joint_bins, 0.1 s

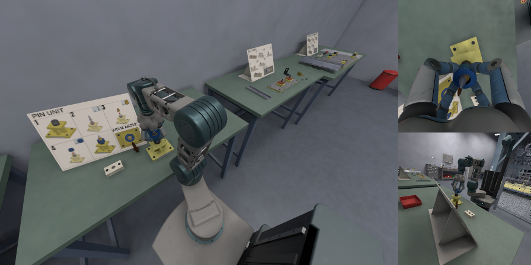R joints 25 -25 -21 124 5 70 -110, 472 -85 137, 13 -3 -99, -26 96 -7, 43, tips 0 -30 156, 31 0 157, 0 32 157, -31 0 157. Torso joints 514. Base. Camera -6 104 628, 47 -51 -72, -74 -68 0

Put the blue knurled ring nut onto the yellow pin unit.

128 128 129 128 128 127 128 45 128 128 128 128 128 128 128 128 128 128 128 128 128 128 128 128
